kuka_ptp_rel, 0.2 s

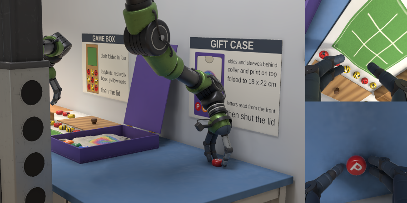R joints 1 13 54 -37 -84 -60, 471 -294 22, 0 1 -100, 37 93 1, 48, tips 0 -33 146, 12 31 147, -12 32 146. L joints 26 -13 105 -41 -84 -89, 342 432 156, 11 7 -99, -40 92 2, 43, tips 0 30 145, 12 -30 147, -12 -29 147. Torso joints 835. Base. Camera -824 -1128 454, 75 64 -16, 65 -76 0

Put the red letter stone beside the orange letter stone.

R: GRIP(48.1)
